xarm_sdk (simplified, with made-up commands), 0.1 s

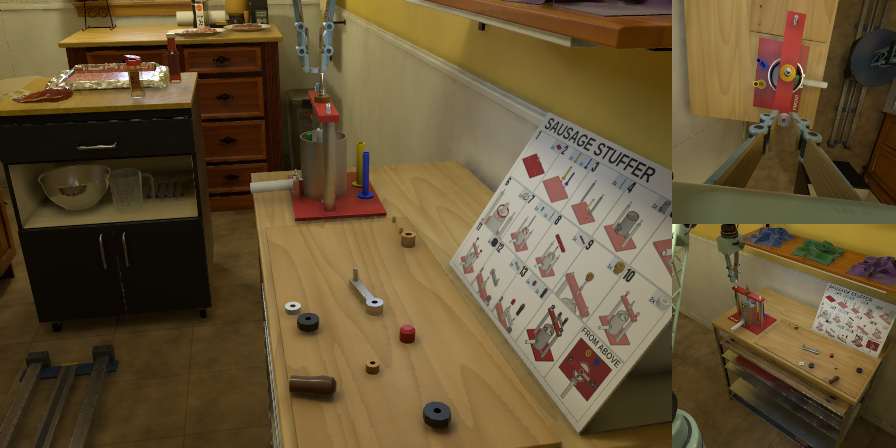R 828 410 1156, -2 -1 -100, -100 0 2, 22. Base. Camera 656 -946 1378, 14 90 -41, 99 -16 -1
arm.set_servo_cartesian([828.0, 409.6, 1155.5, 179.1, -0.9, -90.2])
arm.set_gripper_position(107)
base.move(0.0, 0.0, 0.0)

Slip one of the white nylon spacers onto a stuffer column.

arm.set_servo_cartesian([834.0, 415.8, 1142.0, 180.2, -0.1, -89.8])
arm.set_gripper_position(90)
base.move(0.1, -0.1, 0.0)
